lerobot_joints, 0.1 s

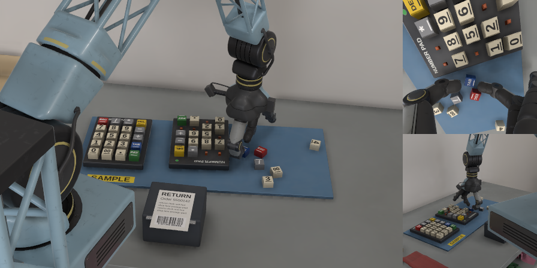R joints 10 51 0 102 1 27 -11, 719 -107 33, 1 1 -100, 100 2 1, 31, tips 0 -29 159, 30 125 157, 0 26 160, -30 125 157. Torso joints 581. Camera -520 -524 998, 75 32 -58, 41 -91 3
{"j1.pos": 9.6, "j2.pos": 51.2, "j3.pos": 0.2, "j4.pos": 101.5, "j5.pos": 0.9, "j6.pos": 26.9, "j7.pos": -11.4, "grip.pos": 21, "thumb_x.pos": 0.0, "thumb_y.pos": -29.1, "thumb_z.pos": 158.7, "index_x.pos": 30.3, "index_y.pos": 124.5, "index_z.pos": 157.0, "middle_x.pos": 0.0, "middle_y.pos": 25.6, "middle_z.pos": 160.0, "ring_x.pos": -30.3, "ring_y.pos": 124.6, "ring_z.pos": 157.1, "t1.pos": 580.7}

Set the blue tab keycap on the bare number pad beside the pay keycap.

{"j1.pos": 9.5, "j2.pos": 51.4, "j3.pos": 0.0, "j4.pos": 101.5, "j5.pos": 0.9, "j6.pos": 26.4, "j7.pos": -11.2, "grip.pos": 20, "thumb_x.pos": 0.0, "thumb_y.pos": -28.4, "thumb_z.pos": 158.4, "index_x.pos": 30.3, "index_y.pos": 125.1, "index_z.pos": 156.7, "middle_x.pos": 0.0, "middle_y.pos": 25.1, "middle_z.pos": 159.8, "ring_x.pos": -30.3, "ring_y.pos": 124.3, "ring_z.pos": 157.4, "t1.pos": 580.8}
